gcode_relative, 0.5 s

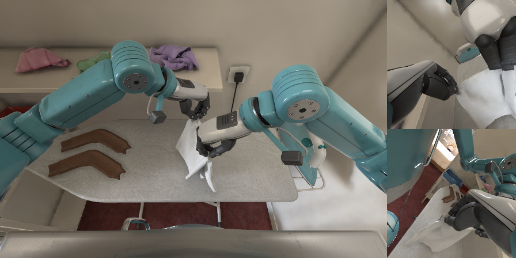R 291 -40 1156, 1 7 -100, 10 99 7, 0, tips 17 42 123, 17 56 124, 5 41 123. L 408 -6 1156, 4 -7 -100, -49 87 -8, 0, tips 18 -45 122, 21 -58 124, 4 -48 125. Base. Head 0 54. Camera 97 0 1527, 58 0 -81, 0 -100 0

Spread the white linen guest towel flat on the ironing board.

T1 G91 G1 X6.8 Y-16.5 Z12.3 A1.7 B-0.2 C2.1 S0.0
T2 G91 G1 X0.2 Y3.1 Z12.6 A-1.3 B-0.5 C10.9 S0.0
